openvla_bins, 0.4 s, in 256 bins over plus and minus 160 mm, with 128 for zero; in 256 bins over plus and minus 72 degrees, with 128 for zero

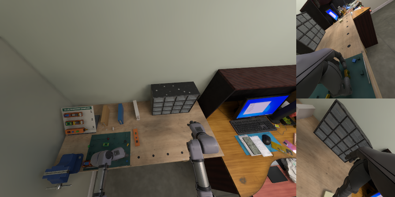R 309 240 696, 21 52 83, -7 -84 54, 96, tips 15 -12 123, 26 105 124, 5 106 125, -16 106 122, -40 102 103. L -207 472 791, 0 62 79, -91 33 -26, 13, tips 15 -27 108, 23 -66 109, 5 -43 74, -11 -40 66, -27 -38 60. Base. Camera 1804, 0 -62 -79

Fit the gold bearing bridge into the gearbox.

128 128 128 128 128 128 255 128 128 128 128 128 128 128 128 128 128 128 128 128 128 128 128 128 128 128 128 128 17 128 128 128 128 132 128 128 128 128 128 128 128 128 128 128 128 128 128
